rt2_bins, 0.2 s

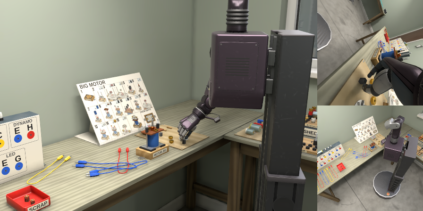R 242 -395 34, 36 -23 -90, 53 85 0, 10, tips 12 23 104, 13 55 106, 5 37 62, -8 34 56, -18 33 50. Base. Camera 84 1118 599, 17 -95 -26, -98 -18 0

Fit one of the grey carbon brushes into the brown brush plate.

0 128 128 123 128 128 128 242 128 128 128 128 128 128 128 128 128 128 128 128 128 128 128 128 128 128
